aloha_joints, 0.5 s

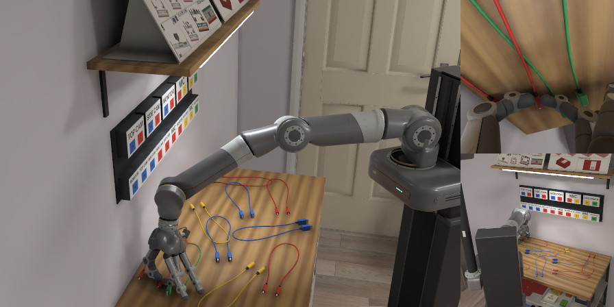R joints 17 85 17 36 -20 60 -150, 848 -95 785, 20 19 -96, -50 86 7, 8, tips 0 -17 158, 30 125 157, 0 14 161, -30 121 160. Torso joints 826. Base. Camera 1164 1233 1852, -34 -84 -42, -93 37 1
[0.290, 1.480, 0.294, 0.627, -0.353, 1.052, -2.614, 0.05, 0.000, -0.017, 0.158, 0.030, 0.125, 0.157, 0.000, 0.014, 0.161, -0.030, 0.121, 0.160, 0.826, 0.000, 0.000, 0.000]

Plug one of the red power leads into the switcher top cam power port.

[0.288, 1.488, 0.295, 0.619, -0.352, 1.058, -2.617, 0.00, 0.000, 0.002, 0.145, 0.030, 0.115, 0.164, 0.000, -0.017, 0.138, -0.030, 0.114, 0.167, 0.826, 0.000, 0.000, 0.000]
